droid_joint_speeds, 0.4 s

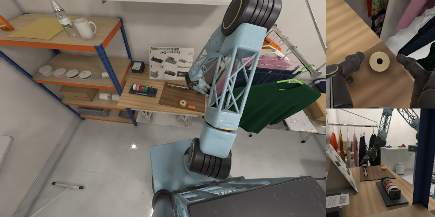R joints 26 41 16 123 -109 43 -124, 662 -282 77, 30 -61 -73, -87 -49 4, 72, tips 0 -49 175, 30 125 157, 0 46 178, -30 125 157. Torso joints 508. Base. Camera 9 191 846, 53 -10 -84, -18 -98 0

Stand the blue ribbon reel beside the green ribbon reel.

[-0.03, 0.16, -0.03, -0.03, -0.16, 0.05, 0.18, 0.62, 0.000, 0.022, 0.000, 0.000, 0.000, 0.000, 0.000, -0.020, 0.000, 0.000, 0.000, 0.000, 0.000, 0.000, 0.000, 0.000]
